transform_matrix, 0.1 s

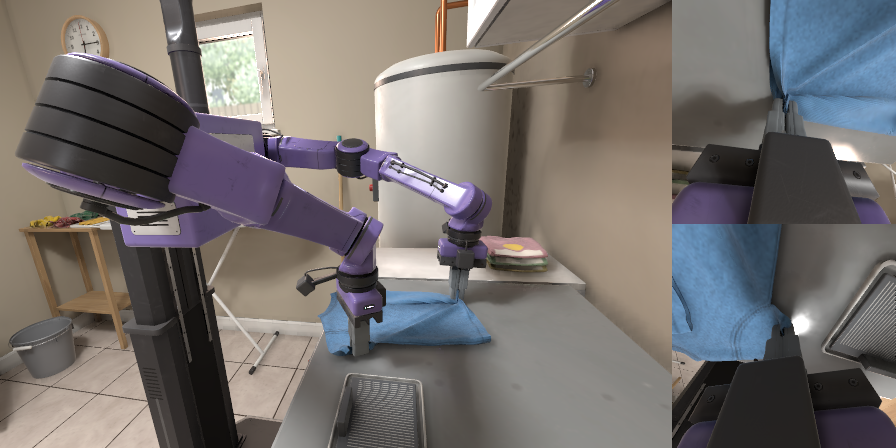R 417 -159 871, -3 4 -100, 49 -87 -5, 3. L 615 53 875, -7 -1 -100, -100 -4 7, 6. Base. Camera 498 -628 1222, -22 94 -25, 98 21 -6
right matrix: 0.871 0.491 -0.029 0.417 0.491 -0.870 0.039 -0.159 -0.006 -0.048 -0.999 0.871; gripper: 0.003
left matrix: 0.038 -0.997 -0.071 0.615 -0.999 -0.038 -0.005 0.053 0.003 0.071 -0.997 0.875; gripper: 0.006
base: 0.000 0.000 0.000

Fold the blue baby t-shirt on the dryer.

right matrix: 0.871 0.491 -0.027 0.416 0.491 -0.870 0.039 -0.159 -0.005 -0.047 -0.999 0.871; gripper: 0.001
left matrix: 0.039 -0.997 -0.069 0.614 -0.999 -0.038 -0.004 0.053 0.002 0.070 -0.998 0.876; gripper: 0.007
base: -0.005 0.000 0.000
